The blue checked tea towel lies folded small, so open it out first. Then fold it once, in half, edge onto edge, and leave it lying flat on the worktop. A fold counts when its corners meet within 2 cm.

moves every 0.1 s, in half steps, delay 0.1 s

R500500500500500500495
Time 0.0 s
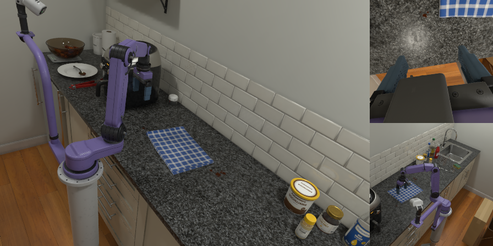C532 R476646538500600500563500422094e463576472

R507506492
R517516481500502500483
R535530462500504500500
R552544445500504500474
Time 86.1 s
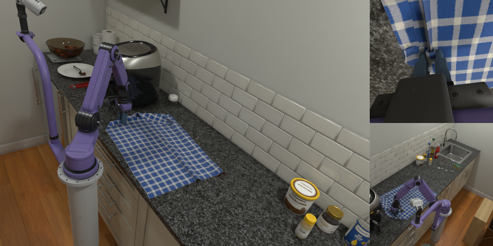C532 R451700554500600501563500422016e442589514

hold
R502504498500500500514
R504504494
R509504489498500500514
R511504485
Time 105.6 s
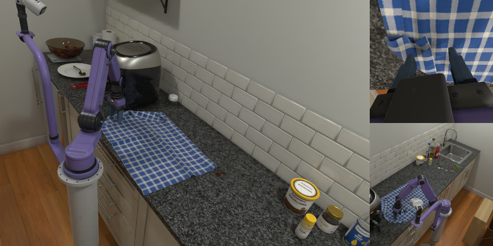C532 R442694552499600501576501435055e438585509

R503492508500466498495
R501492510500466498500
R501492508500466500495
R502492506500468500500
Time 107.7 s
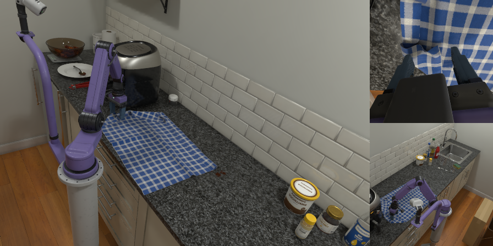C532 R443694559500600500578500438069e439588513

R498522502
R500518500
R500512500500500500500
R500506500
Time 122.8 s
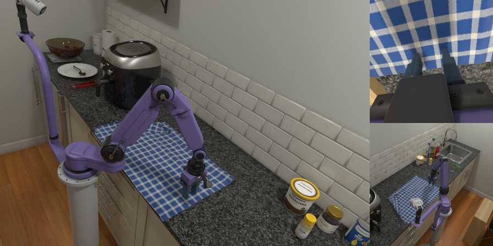C532 R546695435500600500576500564032e503585435

R579460541500502500494
R587474546
R589490546500502500500
R589506546
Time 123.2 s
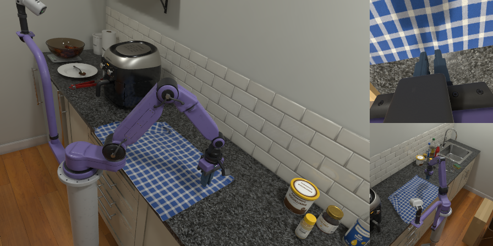C532 R561687444500600500577500564014e509588439

R585518544500502500500
R566518534
R545512523
R523506512
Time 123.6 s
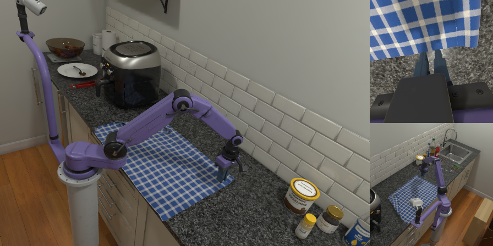C532 R578690453499600500578501563014e521599445

R508502505
hold
hold
R504506504500500498500
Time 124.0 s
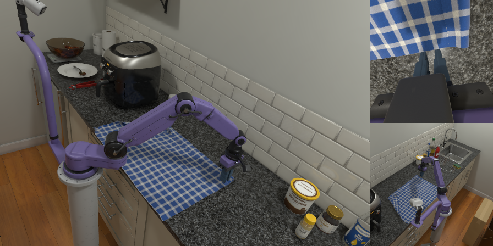C532 R582691455500600500578500563014e523601446

R509516509502500496500
R513524515504500496500
R515530517504500494500
R511530513
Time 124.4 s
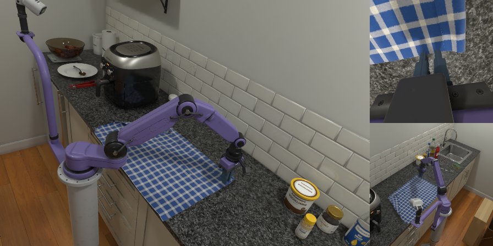C532 R584695457502600502578497563014e525603447

R506528506
R502520502
R500512500
hold
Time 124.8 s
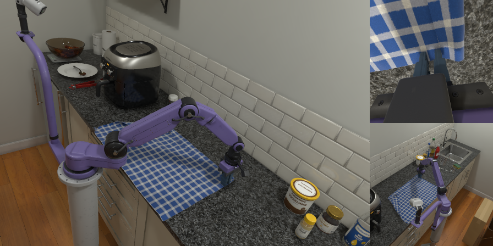C532 R585700458503600502578496563014e527607448

hold
R500500500500500500497
R500502500500500500496
R500504500500500500509
R500506500
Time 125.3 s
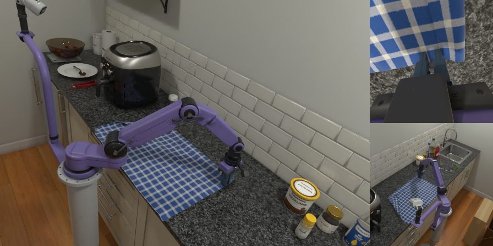C532 R585700458503600502578496563009e527607448

R502506500500500500517
R506506502
R508506507498500502521
R509506509
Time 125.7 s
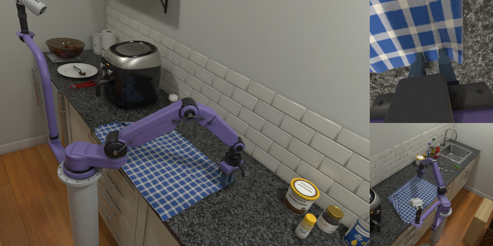C532 R585700459503600502578496563027e527607448

R509506509500500502513
R511506509500500502500
R511506509500500500513
R511506511500500500500
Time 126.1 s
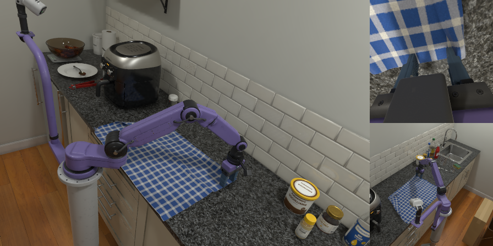C532 R588700460501600501578498563053e529610450

R511508511500500500514
R511508511
R509508509500500500513
R511508511
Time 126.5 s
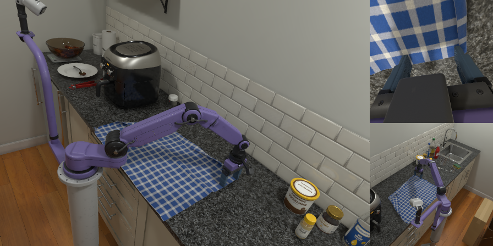C532 R590700462501600501578499563080e530613451

R511508509
R508508507
hold
hold
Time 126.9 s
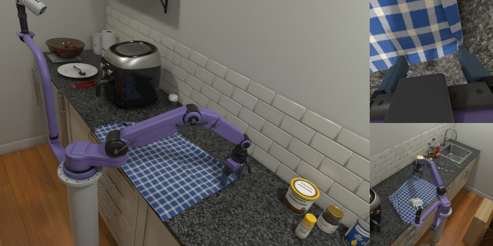C532 R592700464501600500578499563094e532615452

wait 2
R500500502
R500490502500500500490
R502476504500500500490
R504464506500500500460
R505464514500500500460
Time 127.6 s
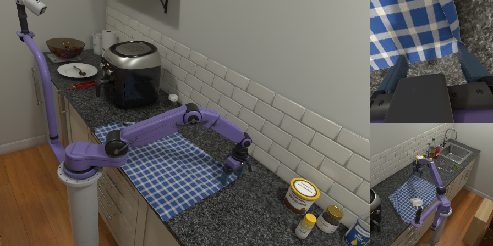C532 R592698465501600500578499563094e531614453

R507468518500500500460
R507476516500500500464
R503486510
R502494506
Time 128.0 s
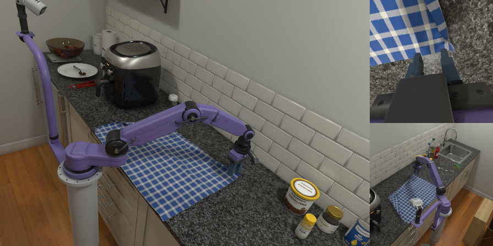C532 R594691468501600500578499563020e530613455

hold
hold
hold
R485498513500504500503
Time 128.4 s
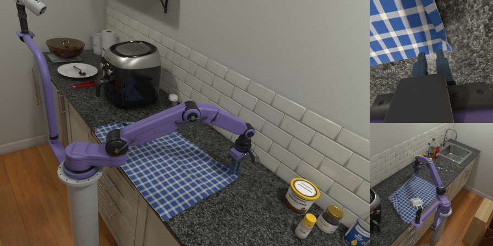C532 R594690469501600500578499563020e530613455

R468492526500508500507
R449482545500514500500
R432478556500518500513
R423476567500520502500
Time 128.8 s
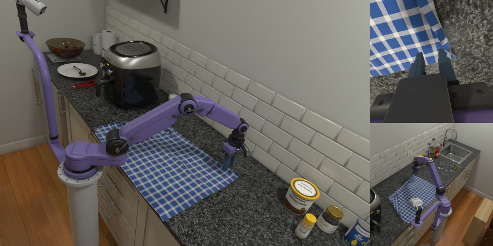C532 R585687476501600500583499556033e526607458

R421476567500522502505
R419476567500520500500
R419474567500520500505
R419474567500522502500
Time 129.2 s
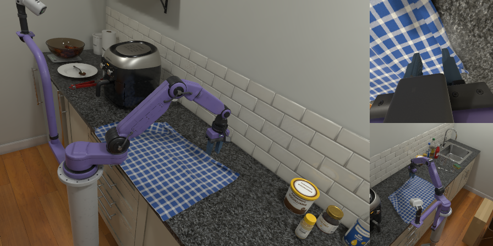C532 R567682491501600500590499543043e514596465

R419478567500520502503
R421486567500520502500
R421494567500522500500
R419506569500522500500
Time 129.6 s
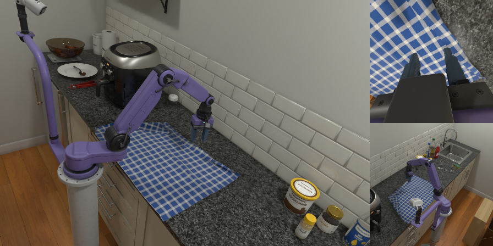C532 R549678505500600500596500527046e502589471

R419516567500520502500
R419520567500520502500
R419520567500522500500
R421520567500522500500
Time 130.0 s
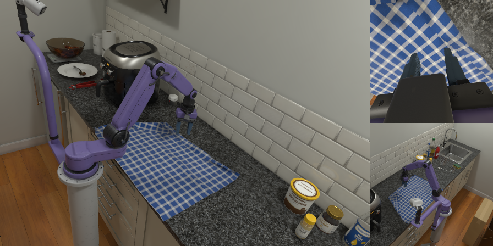C532 R531681520500600500599500512046e493586480

R419522569502520500500
R421522567502520502500
R426518563500520502500
R443514548500516500500
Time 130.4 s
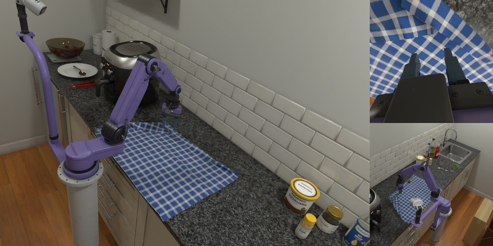C532 R511686536500600500600500494046e483587492

R462510532500510500500
R481504515
hold
hold
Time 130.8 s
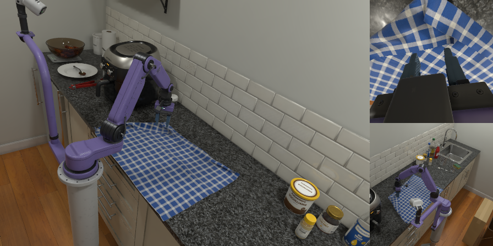C532 R506688541500600500599500489046e480588496

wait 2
R508502499500506500497
R514504495500514500491
R522506493500522500500
R531508492500530500485
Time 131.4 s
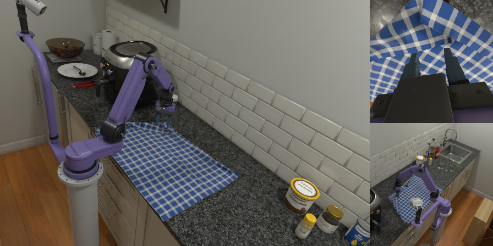C532 R508688540500600500599500484046e481588496

R535510490500534500500
R533514492500530498500
R522522493500522498500
R514530497500514500500
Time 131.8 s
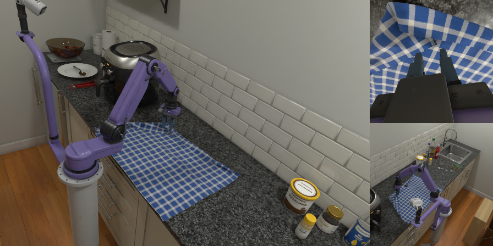C532 R515691538500600500592500462031e485590496

R506534498
R502532498500502500497
R500526500500500500497
R500516500
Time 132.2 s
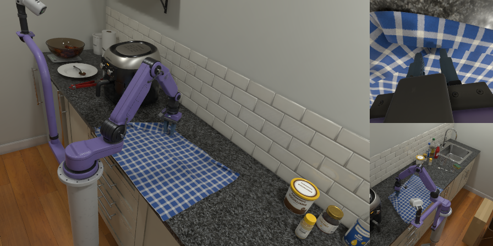C532 R516698538500600500590500456031e488593499

R500508500502500500497
hold
hold
hold
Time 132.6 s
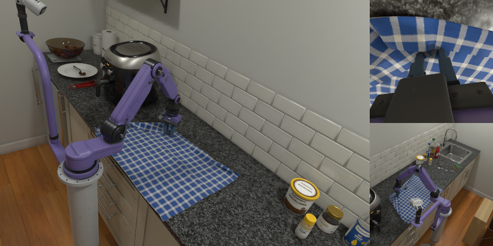C532 R517700538500600501590500456028e489594499

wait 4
R496500502500500500491
R492500505500500500482
R488500505
R490500505498500500472
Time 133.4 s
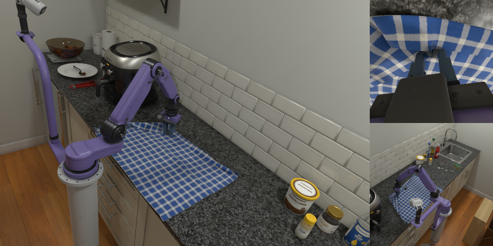C532 R515700539500600501590500456028e489594500

R492500505
R492500505500500500500
R494500502
hold
